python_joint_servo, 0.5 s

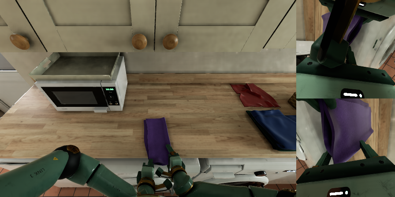R joints 18 33 -86 97 -21 -69 32, 342 -106 903, 80 16 -58, 58 1 81, 85. L joints 43 7 -123 94 16 -108 68, 294 -13 929, 81 -14 -58, -58 -1 -81, 6. Torso joints 545. Base. Head 0 46. Camera 99 0 1584, 70 0 -72, 0 -100 0
right.servo_j([0.316, 0.567, -1.495, 1.692, -0.375, -1.196, 0.552])
right.gripper.move(0.085)
left.servo_j([0.743, 0.119, -2.155, 1.646, 0.277, -1.890, 1.187])
left.gripper.move(0.006)
torso.move(0.545)
base.move(0.000, 0.000, 0.000)
head.move(0.001, 0.799)

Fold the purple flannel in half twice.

right.servo_j([0.308, 0.590, -1.484, 1.752, -0.351, -1.224, 0.528])
right.gripper.move(0.082)
